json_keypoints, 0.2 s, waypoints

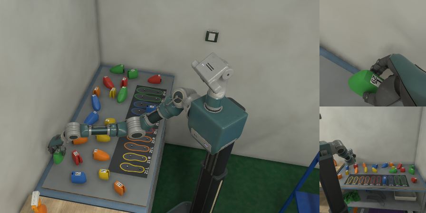R 604 -532 133, 0 0 -100, 66 -75 0, 36, tips 15 22 124, 23 72 125, 6 73 125, -10 41 57, -22 41 52. Base. Camera 876 605 1519, -48 -56 -68, -80 60 7
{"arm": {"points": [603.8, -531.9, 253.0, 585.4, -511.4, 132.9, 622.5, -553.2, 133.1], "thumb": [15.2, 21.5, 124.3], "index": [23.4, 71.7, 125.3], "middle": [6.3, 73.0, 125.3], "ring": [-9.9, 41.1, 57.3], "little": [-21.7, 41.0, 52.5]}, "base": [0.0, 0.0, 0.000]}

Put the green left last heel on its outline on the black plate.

{"arm": {"points": [563.8, -521.0, 274.0, 548.3, -507.7, 153.9, 579.7, -534.6, 154.0], "thumb": [18.1, 55.2, 112.2], "index": [21.2, 51.2, 119.4], "middle": [5.7, 56.6, 119.5], "ring": [-9.9, 41.9, 55.8], "little": [-21.6, 41.9, 50.8]}, "base": [-0.2, -0.1, 0.000]}
